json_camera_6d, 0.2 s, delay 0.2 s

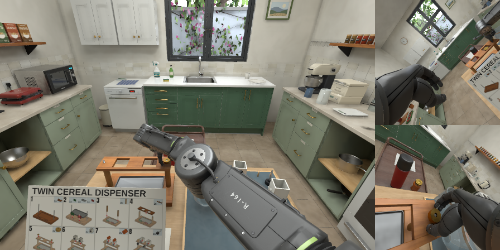R -91 158 760, 0 89 46, 67 -34 65, 40, tips 13 13 104, 20 66 105, 6 66 105, -9 34 55, -18 33 50. L -533 92 287, -7 65 75, -7 75 -66, 16, tips 13 -25 105, 20 -53 105, 5 -54 106, -8 -34 55, -18 -33 50. Base. Head -28 27. Camera 670, 0 -89 -46
{"right": {"position": [-0.091, 0.158, 0.760], "rotation": [-0.739, -0.310, 0.598, 0.673, -0.343, 0.655], "gripper": 0.040, "thumb": [0.013, 0.013, 0.104], "index": [0.020, 0.066, 0.105], "middle": [0.006, 0.066, 0.105], "ring": [-0.009, 0.034, 0.055], "little": [-0.018, 0.033, 0.050]}, "left": {"position": [-0.533, 0.092, 0.287], "rotation": [0.995, 0.101, 0.007, -0.071, 0.750, -0.658], "gripper": 0.016, "thumb": [0.013, -0.025, 0.105], "index": [0.020, -0.053, 0.105], "middle": [0.005, -0.054, 0.106], "ring": [-0.008, -0.034, 0.055], "little": [-0.018, -0.033, 0.050]}, "base": [0.000, 0.000, 0.000], "head": [-0.485, 0.476]}

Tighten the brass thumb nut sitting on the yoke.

{"right": {"position": [-0.093, 0.141, 0.750], "rotation": [-0.756, -0.304, 0.579, 0.654, -0.348, 0.672], "gripper": 0.040, "thumb": [0.013, 0.014, 0.104], "index": [0.020, 0.066, 0.105], "middle": [0.006, 0.066, 0.105], "ring": [-0.009, 0.034, 0.055], "little": [-0.018, 0.033, 0.050]}, "left": {"position": [-0.533, 0.092, 0.288], "rotation": [0.995, 0.101, 0.006, -0.071, 0.750, -0.658], "gripper": 0.017, "thumb": [0.013, -0.024, 0.105], "index": [0.020, -0.053, 0.105], "middle": [0.005, -0.053, 0.106], "ring": [-0.008, -0.034, 0.055], "little": [-0.018, -0.033, 0.050]}, "base": [0.000, 0.000, 0.000], "head": [-0.485, 0.476]}
